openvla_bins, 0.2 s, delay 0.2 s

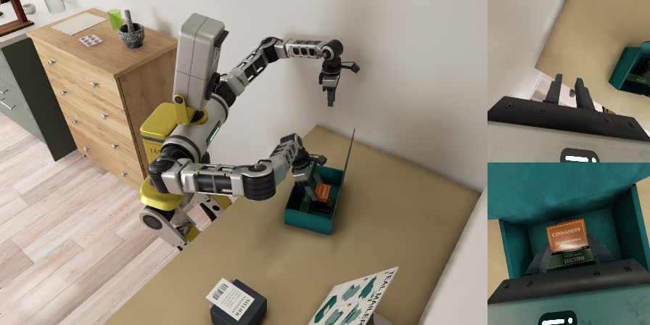R 259 95 1372, 50 74 45, -34 64 -68, 69. L 340 -239 1514, 13 76 64, -33 64 -69, 26. Base. Camera 1082, -3 -74 -68

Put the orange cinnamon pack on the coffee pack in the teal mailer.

128 131 131 128 128 128 153 128 128 128 128 128 128 60 128 128 128
